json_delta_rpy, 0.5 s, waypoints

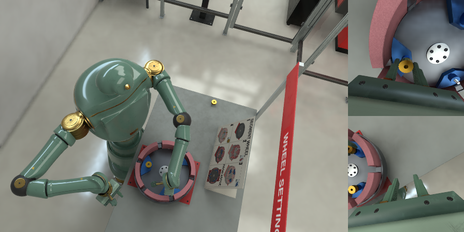R 404 -303 1030, 37 8 -93, 20 -98 0, 39. L 526 -58 943, 0 0 -100, -64 77 0, 35. Base. Camera 654 -259 2307, -28 34 -90, 68 73 6

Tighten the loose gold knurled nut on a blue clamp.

{"right": {"position": {"x": 0.2, "y": 0.2, "z": 0.0}}, "left": {"position": {"x": 0.7, "y": 0.7, "z": -0.6}, "rotation": {"roll": 0.0, "pitch": 0.0, "yaw": -29.1}, "grip": 0.23}}
